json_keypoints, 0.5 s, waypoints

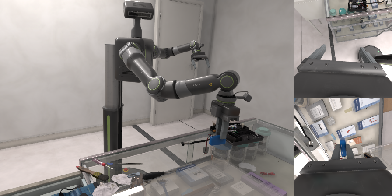R 585 -559 149, 0 0 -100, 52 -86 0, 19. L 487 381 305, 38 -52 -76, -85 -52 -7, 110. Camera 490 -1335 478, -24 93 -26, 96 26 4
{"right": {"points": [585.3, -558.8, 269.1, 574.7, -542.1, 149.2, 594.7, -575.3, 149.1]}, "left": {"points": [440.9, 443.3, 396.1, 431.7, 346.8, 300.1, 542.1, 414.8, 309.1]}}

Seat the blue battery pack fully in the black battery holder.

{"right": {"points": [585.3, -558.9, 269.4, 576.6, -544.8, 149.5, 593.2, -572.3, 149.3]}, "left": {"points": [504.2, 422.6, 323.2, 484.2, 324.0, 231.0, 606.3, 354.1, 264.0]}}
